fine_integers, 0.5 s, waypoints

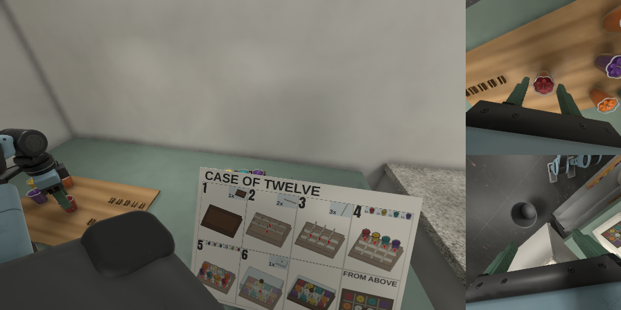R 330 -303 189, 0 1 -100, 0 100 1, 110. L 111 732 64, 1 -1 -100, 7 100 -1, 55. Base. Head 42 35. Camera 158 59 524, 61 55 -57, 67 -74 0
32984,-30261,18933,34,-31374,-127,11000,11087,73183,6425,1024,31340,-120,5528,0,0,0,7338,6096

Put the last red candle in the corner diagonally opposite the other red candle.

32976,-30277,18936,33,-31376,-128,11000,11133,73222,5596,1019,31331,-105,5528,-18,-10,1,7333,6098
